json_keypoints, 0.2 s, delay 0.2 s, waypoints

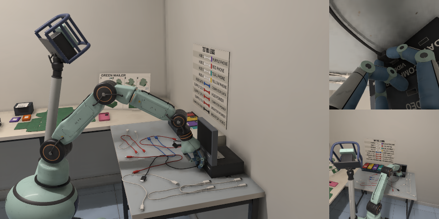R 622 -194 25, 34 -10 -94, 93 19 31, 24, tips 0 28 100, 16 4 140, -15 -2 143. Base. Camera 171 -1407 710, 22 93 -30, 97 -24 -2
{"arm": {"points": [581.0, -181.5, 137.3, 601.1, -198.1, 18.1, 642.0, -189.6, 31.9], "thumb": [0.0, 28.2, 100.2], "index": [15.7, 3.9, 139.6], "middle": [-15.4, -2.1, 142.8]}, "base": [0.0, 0.0, 0.000]}

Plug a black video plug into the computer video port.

{"arm": {"points": [571.8, -180.9, 132.4, 610.6, -195.6, 18.9, 636.4, -190.0, 30.7], "thumb": [0.0, 28.1, 100.2], "index": [8.7, 2.7, 136.8], "middle": [-8.3, -1.1, 140.7]}, "base": [0.2, 0.1, 0.000]}
